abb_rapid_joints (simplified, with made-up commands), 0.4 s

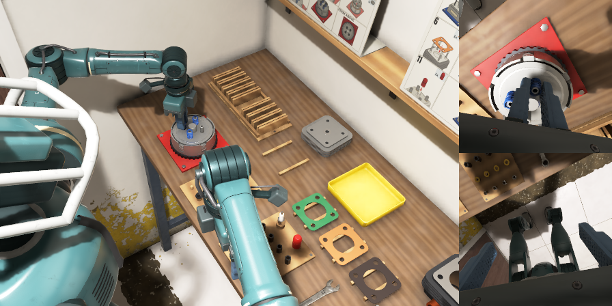R joints 112 25 -81 109 -65 100 -93, 349 -49 288, 0 0 -100, 0 -100 0, 110. L joints 49 84 -53 101 85 -86 -17, 391 474 82, 2 1 -100, 55 84 2, 15. Torso joints 402. Base. Camera 214 -482 1047, 21 63 -75, 95 -32 0
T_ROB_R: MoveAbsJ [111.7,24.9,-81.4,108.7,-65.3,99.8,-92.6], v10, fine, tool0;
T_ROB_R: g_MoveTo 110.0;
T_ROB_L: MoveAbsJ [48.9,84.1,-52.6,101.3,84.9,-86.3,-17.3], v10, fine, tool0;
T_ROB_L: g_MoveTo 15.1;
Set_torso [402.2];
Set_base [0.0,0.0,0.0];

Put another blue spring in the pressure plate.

T_ROB_L: g_MoveTo 30.1;
